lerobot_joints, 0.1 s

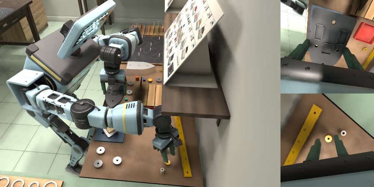R joints 132 14 -94 35 -95 82 43, 766 -239 66, 25 -9 -96, -37 -93 0, 36. L joints 149 -1 -82 84 112 -100 17, 432 -84 195, 0 0 -100, 95 31 0, 90. Torso joints 255. Base. Camera 866 -767 862, -31 70 -65, 92 39 -1
{"right_j1.pos": 132.5, "right_j2.pos": 13.9, "right_j3.pos": -94.0, "right_j4.pos": 35.3, "right_j5.pos": -94.9, "right_j6.pos": 82.1, "right_j7.pos": 43.4, "right_grip.pos": 33, "left_j1.pos": 148.5, "left_j2.pos": -1.1, "left_j3.pos": -81.8, "left_j4.pos": 83.8, "left_j5.pos": 111.6, "left_j6.pos": -99.7, "left_j7.pos": 16.6, "left_grip.pos": 81, "t1.pos": 254.9, "forward.pos": 0.0, "left.pos": 0.0, "turn_left.pos": 0.0}

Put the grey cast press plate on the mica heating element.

{"right_j1.pos": 132.5, "right_j2.pos": 14.0, "right_j3.pos": -94.0, "right_j4.pos": 35.6, "right_j5.pos": -94.9, "right_j6.pos": 82.1, "right_j7.pos": 43.6, "right_grip.pos": 33, "left_j1.pos": 148.4, "left_j2.pos": -4.2, "left_j3.pos": -82.3, "left_j4.pos": 83.0, "left_j5.pos": 111.5, "left_j6.pos": -98.1, "left_j7.pos": 18.6, "left_grip.pos": 72, "t1.pos": 255.1, "forward.pos": 0.0, "left.pos": 0.2, "turn_left.pos": 0.0}
